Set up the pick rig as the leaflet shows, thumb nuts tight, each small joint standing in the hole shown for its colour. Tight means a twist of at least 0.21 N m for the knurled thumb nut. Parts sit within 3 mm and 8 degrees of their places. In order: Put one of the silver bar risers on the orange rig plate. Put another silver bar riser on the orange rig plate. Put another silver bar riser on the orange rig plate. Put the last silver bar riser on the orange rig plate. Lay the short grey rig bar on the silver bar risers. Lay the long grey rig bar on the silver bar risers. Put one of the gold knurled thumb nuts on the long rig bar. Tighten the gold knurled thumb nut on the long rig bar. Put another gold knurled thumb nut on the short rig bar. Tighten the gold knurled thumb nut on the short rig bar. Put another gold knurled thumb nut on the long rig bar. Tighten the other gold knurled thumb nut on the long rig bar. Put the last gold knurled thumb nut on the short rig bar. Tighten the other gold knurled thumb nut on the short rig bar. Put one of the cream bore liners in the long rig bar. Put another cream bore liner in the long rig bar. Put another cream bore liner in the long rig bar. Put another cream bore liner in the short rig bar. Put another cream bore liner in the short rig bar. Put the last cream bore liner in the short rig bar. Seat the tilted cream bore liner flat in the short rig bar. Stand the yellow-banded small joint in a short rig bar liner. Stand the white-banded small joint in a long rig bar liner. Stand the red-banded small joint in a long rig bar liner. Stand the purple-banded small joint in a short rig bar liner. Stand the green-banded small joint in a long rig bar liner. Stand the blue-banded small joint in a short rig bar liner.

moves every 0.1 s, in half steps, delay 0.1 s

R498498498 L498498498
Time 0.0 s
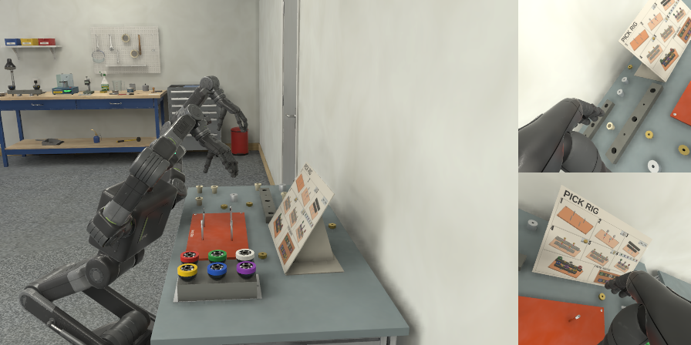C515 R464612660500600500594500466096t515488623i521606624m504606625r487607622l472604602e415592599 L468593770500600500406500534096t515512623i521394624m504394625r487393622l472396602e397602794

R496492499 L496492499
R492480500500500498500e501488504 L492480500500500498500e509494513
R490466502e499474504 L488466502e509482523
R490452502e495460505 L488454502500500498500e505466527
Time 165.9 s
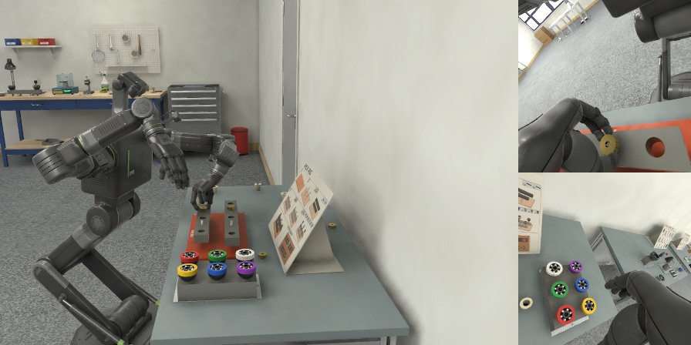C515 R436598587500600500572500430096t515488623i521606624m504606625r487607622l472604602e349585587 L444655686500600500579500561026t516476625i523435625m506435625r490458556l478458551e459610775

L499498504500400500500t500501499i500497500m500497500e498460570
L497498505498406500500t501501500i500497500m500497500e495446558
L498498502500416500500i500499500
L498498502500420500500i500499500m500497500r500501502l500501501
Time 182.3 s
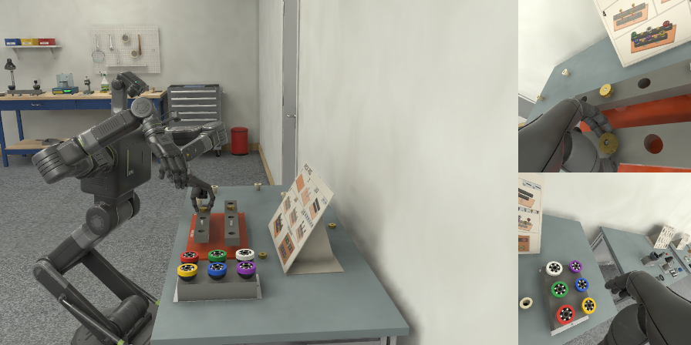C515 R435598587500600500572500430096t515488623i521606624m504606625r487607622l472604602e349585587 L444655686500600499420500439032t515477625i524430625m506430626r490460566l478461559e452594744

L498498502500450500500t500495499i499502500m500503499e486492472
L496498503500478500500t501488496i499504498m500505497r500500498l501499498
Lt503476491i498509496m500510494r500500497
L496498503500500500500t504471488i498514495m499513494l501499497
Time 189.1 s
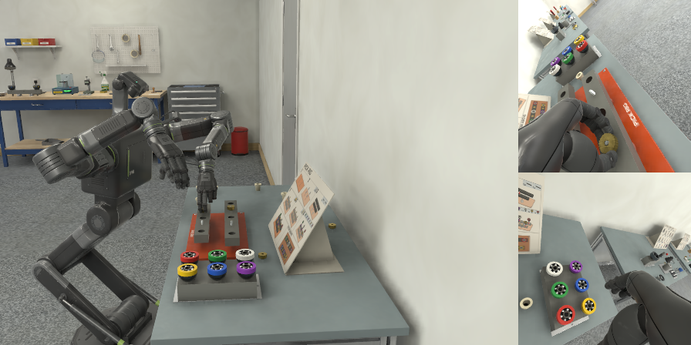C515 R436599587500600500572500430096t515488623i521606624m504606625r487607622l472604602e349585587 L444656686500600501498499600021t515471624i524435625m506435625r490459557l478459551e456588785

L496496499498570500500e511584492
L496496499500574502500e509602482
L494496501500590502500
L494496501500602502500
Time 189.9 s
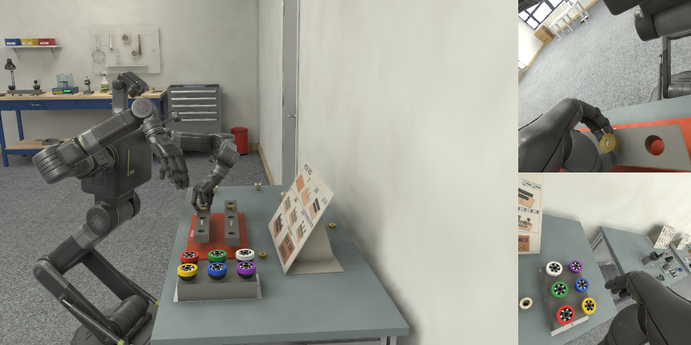C515 R436599587500600500572500430096t515488623i521606624m504606625r487607622l472604602e349585587 L445656686500600500587500550020t518471624i524435625m506437624r490457556l478458551e458610772

hold
L493496504
L493496504502502500500
L493496504502512500500t496470488m500509496
L493496504502522500500
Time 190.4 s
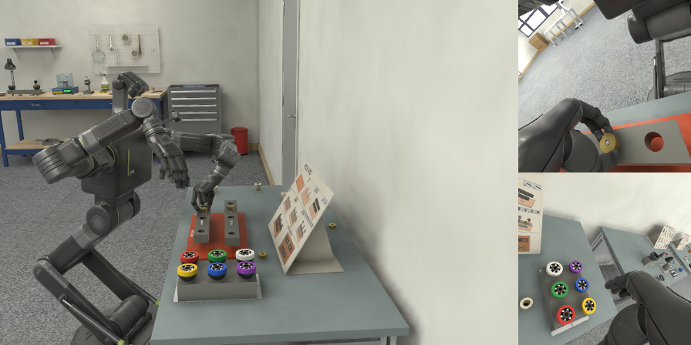C515 R436598587500600500572500430096t515488623i521606624m504606625r487607622l472604602e349585587 L445656686500600500588500547020t518471624i524435625m506437624r490457556l478458551e458611771

L493496504502526500500
L493496504502526502500
L493496504500528502500t495470488
L493496504500528500500
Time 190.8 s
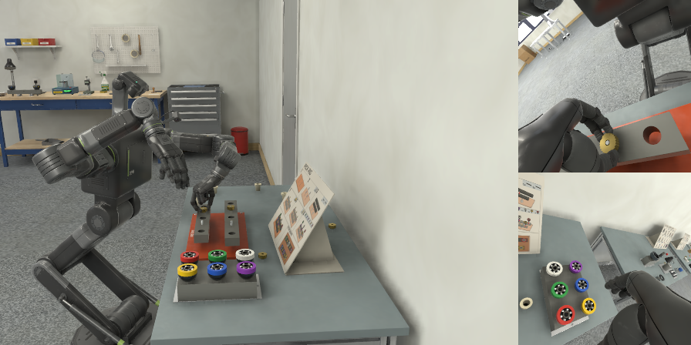C515 R436598587500600500572500430096t515488623i521606624m504606625r487607622l472604602e349585587 L445656686500600500595500532020t518471624i524435625m505437624r490457556l478458551e458611765

L493496504502528500500
L493496504502526500500
L495496503502518500500
L498498502500494500500t494470488
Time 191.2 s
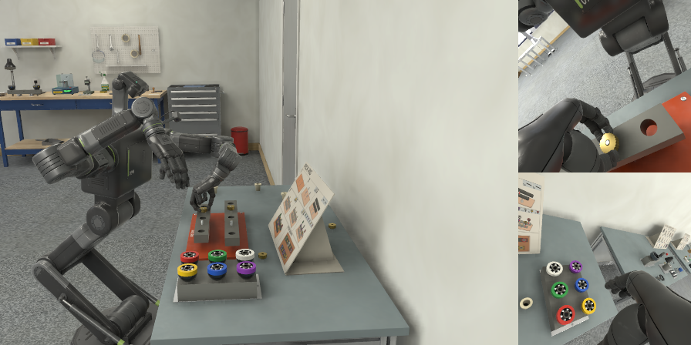C515 R436598587500600500572500430096t515488623i521606624m504606625r487607622l472604602e349585587 L445656686500600500599500515021t517471624i524435625m505437624r490457556l478458551e457611761

L498498502500490500500
hold
hold
hold
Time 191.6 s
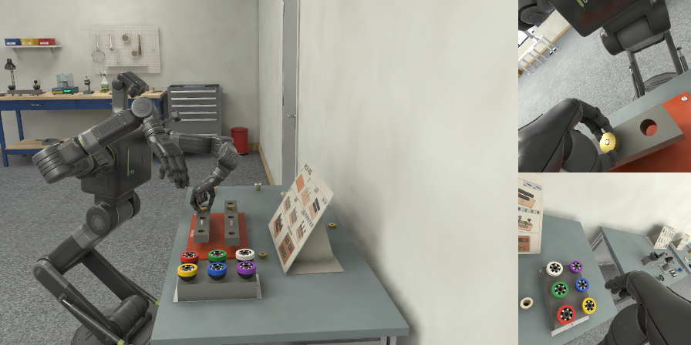C515 R436598587500600500572500430096t515488623i521606624m504606625r487607622l472604602e349585587 L445656686500600499598500520021t516471624i524434625m505436624r490457556l478458551e458612763

Lt496481493i498510497m500507497
Lt499495499i500503500m500502500
Lt500501500i500499500m500499500
Lt500501500i500499500m500498500
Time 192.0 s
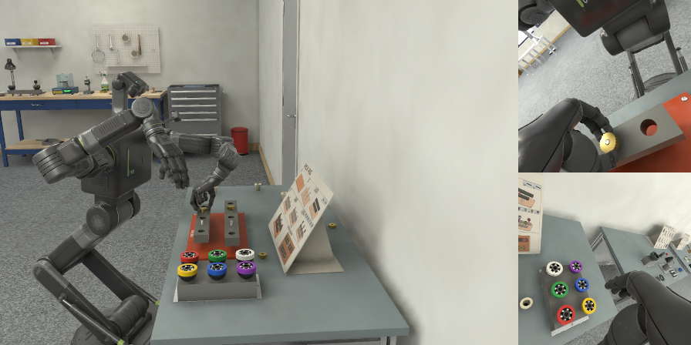C515 R436598587500600500572500430096t515488623i521606624m504606625r487607622l472604602e349585587 L445656686500600500598500519023t517473624i525433625m505436625r490457556l478458551e458612762

Lt499501500i500498500m500497500
Lt499501500i500497500m500497500
Lt499505500i500495500m500495500r500501502l500501501
Lt498506500r500501504l501503503
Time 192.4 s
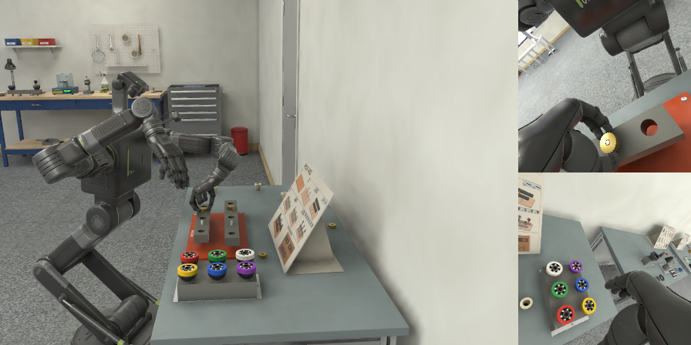C515 R436598587500600500572500430096t515488623i521606624m504606625r487607622l472604602e349585587 L445656686500600500598500519028t516475624i524431625m505433624r490457556l478458551e458612762

Lt499504500i499498500m501496501l501502505
Lr500501506
Ll500500502
Lr500501505l500500502
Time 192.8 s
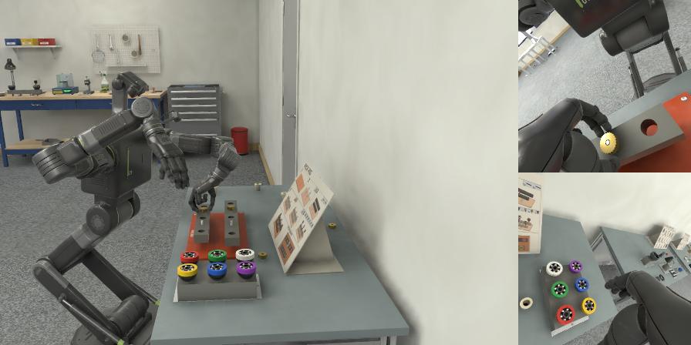C515 R436598587500600500572500430096t515488623i521606624m504606625r487607622l472604602e349585587 L444656686500600500598500519036t515479624i524428625m506428625r490459563l479461556e458612762

Lr500500502
Lt500499500r500500502l500500502
hold
L498494502l501500502
L498486502
L498474502500498500500
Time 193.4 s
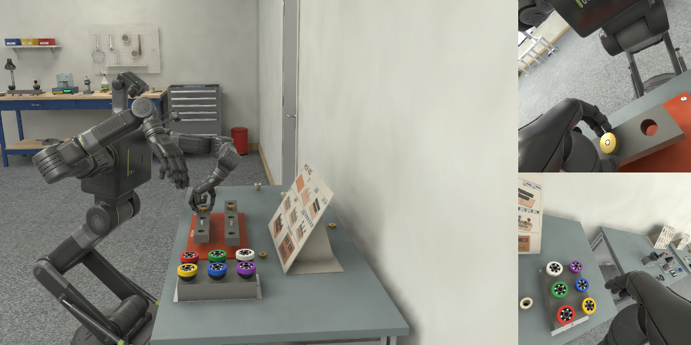C515 R436598587500600500572500430096t515488623i521606624m504606625r487607622l472604602e349585587 L444656686500600500598500519036t515479624i523428625m506428625r490460566l478461559e458612762

L501464504500492500500
L505458505500484500500
L513460506500474500500e504474522
L524468507500466500500
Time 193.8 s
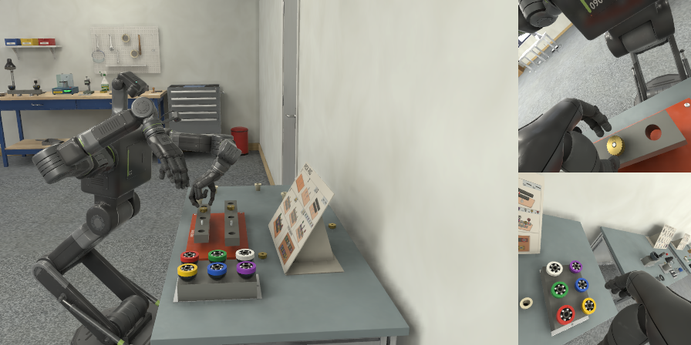C515 R436598587500600500572500430096t515488623i521606624m504606625r487607622l472604602e349585587 L445648686500600500596500526036t515478624i523428625m506428625r490460566l479461559e458607765

L533480510500464500500
L539488513500462500500
L541496512500460500500
L541498512500462500500
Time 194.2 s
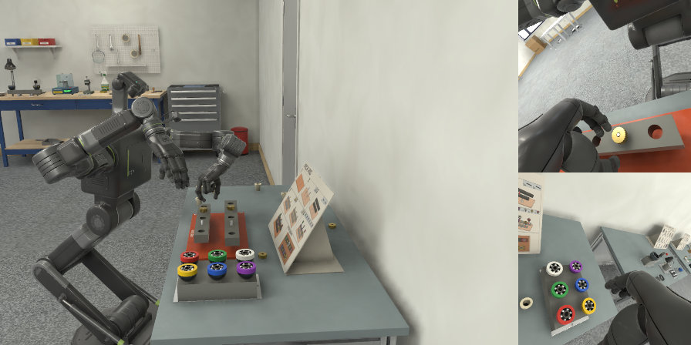C515 R436598587500600500572500430096t515488623i521606624m504606625r487607622l472604602e349585587 L451645687500600500588500548036t515478624i523428625m506428625r490460566l479461559e459606770

L539498513498462500500
L541498512498462498500e499492535
L541498512500462498500
L541498512500462500500
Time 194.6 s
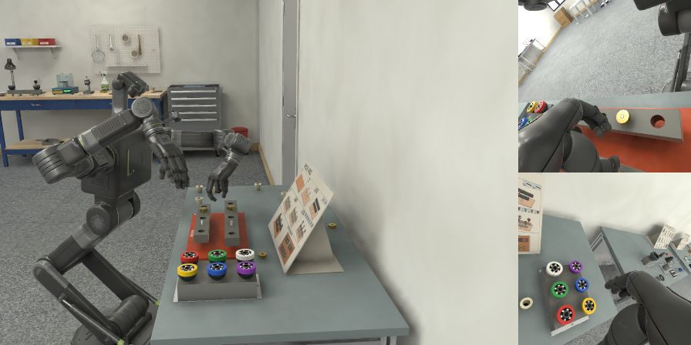C515 R436598587500600500572500430096t515488623i521606624m504606625r487607622l472604602e349585587 L461645690500600500569500573036t515478624i523428625m506428625r490460566l479461559e459605779

L539502513500462500500
L535508509500464500500
L524514507500468500500
L513518506500474500500
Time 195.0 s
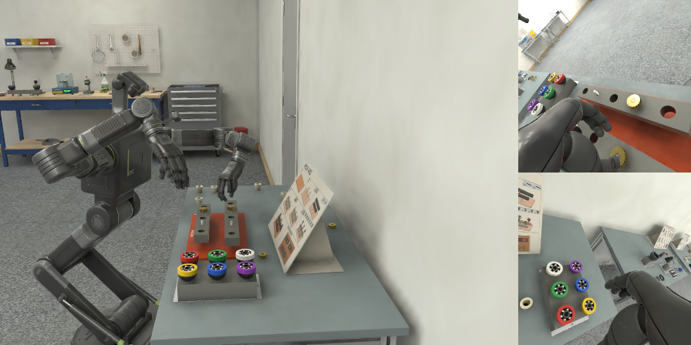C515 R436598587500600500572500430096t515488623i521606624m504606625r487607622l472604602e349585587 L469646691500600500547500588036t515478624i523428625m506428625r490460566l479461559e458605784

L505514505500484498500
L500508502500490498500
hold
L498500502
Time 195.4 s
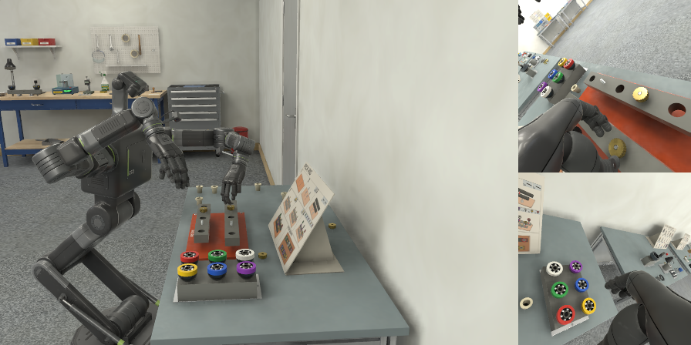C515 R436598587500600500572500430096t515488623i521606624m504606625r487607622l472604602e349585587 L471649692500600500537500593036t515478624i523428625m506428625r490460566l479461559e458606786

hold
hold
L499504504e502496498
L498512502
L500520502
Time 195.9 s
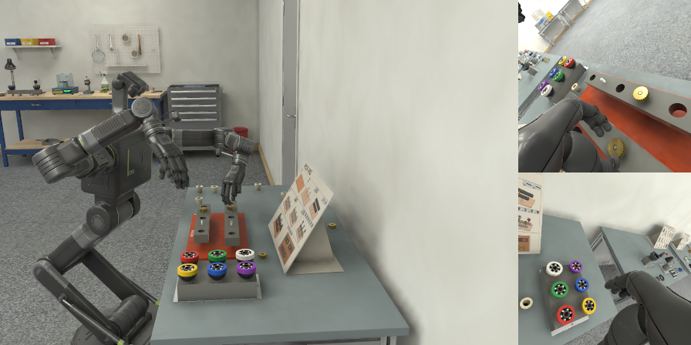C515 R436599587500600500572500430096t515488623i521606624m504606625r487607622l472604602e349585587 L471650692500600500537499593036t515478624i523428625m506428625r490460566l479461559e458606786

L498524502
L498522502
L498516502
L500508502
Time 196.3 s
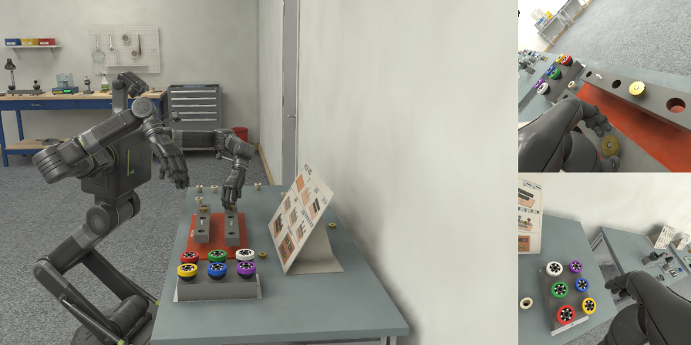C515 R436598587500600500572500430096t515488623i521606624m504606625r487607622l472604602e349585587 L471655692500600500537500593036t515478624i523428625m506428625r490460566l479461559e458608786

hold
hold
L498498502t500498500i500503500m500503500
Lt500492500i500508500m500509500
Lt500489500i500512500m500512500
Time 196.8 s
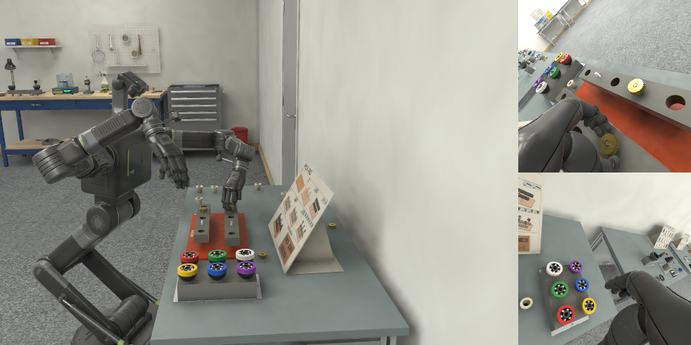C515 R436598587500600500572500430096t515488623i521606624m504606625r487607622l472604602e349585587 L471656692500600500537500593033t515477624i523429625m506430625r490460566l479461559e458609786

Lt500490500i500508500m500505500
Lt500499499i500501499
Lt501487496i499505498m500506497r500500498l500500499
Lt502475491i498511496m499512494r500500497l500500497
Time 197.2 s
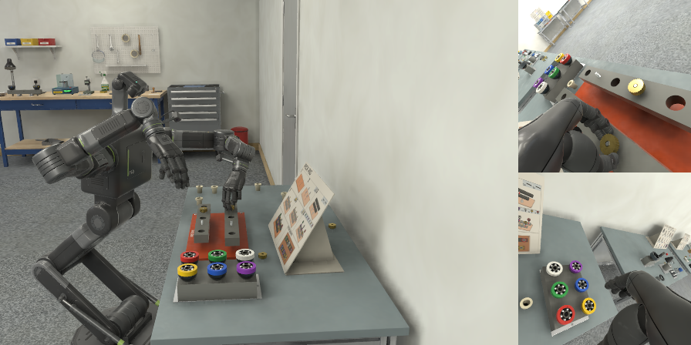C515 R436598587500600500572500430096t515488623i521606624m504606625r487607622l472604602e349585587 L471656692500600500537500593024t515474624i524435625m506435626r490460566l479461559e458609786

Lt503467487i498516494m499516492
L498498502500502500500t503469488r500500497l501499497
L498496502500508500500t503472490i498515495m500514494r500500497l501499498
L496496503498516500500t503478493i498512497m500511496l501499498
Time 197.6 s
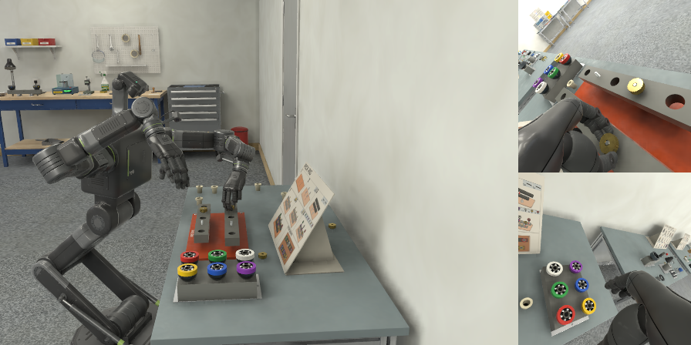C515 R436598587500600500572500430096t515488623i521606624m504606625r487607622l472604602e349585587 L471656692500600500538500593021t515472624i524435625m506436625r490460563l479460556e458609786

L496496503498522500500r500500497l500500498
L496496503500524500500l500500498
L498498502500524500500r500499497l500500498
L498498502500522500500
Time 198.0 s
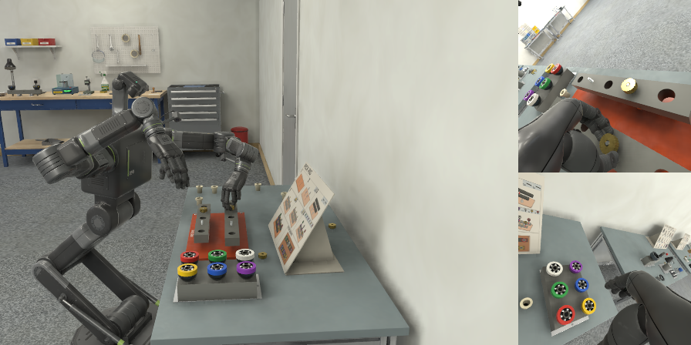C515 R436598587500600500572500430096t515488623i521606624m504606625r487607622l472604602e349585587 L471656692500600500553500585021t517472624i524435626m506437625r490460559l479460553e458610782

L496498503500522500500t500474491i497514495m500512495r500499498l500499498
L496498503500522500500t500471489i497516494m500513494r500499498e502494477
L496498503500522500500t499469488i497517494m500514494
L496496503500524500500r500499499l500499499
